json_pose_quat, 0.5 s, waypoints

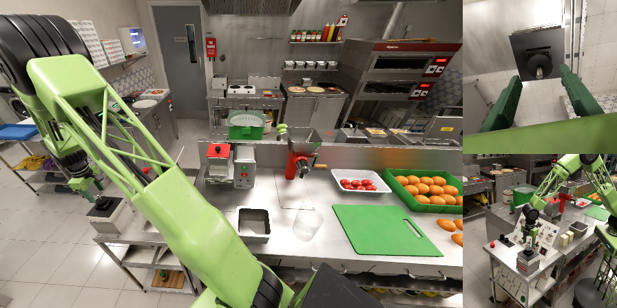R 816 173 236, 0 0 -100, -71 70 0, 62. Camera -1 131 871, 55 -58 -60, -73 -69 0
{"arm": {"position": [0.816, 0.173, 0.236], "rotation": [0.000, -0.387, 0.922, 0.000], "gripper": 0.062}}

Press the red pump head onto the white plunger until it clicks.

{"arm": {"position": [0.864, 0.122, 0.256], "rotation": [0.000, -0.442, 0.897, 0.000]}}
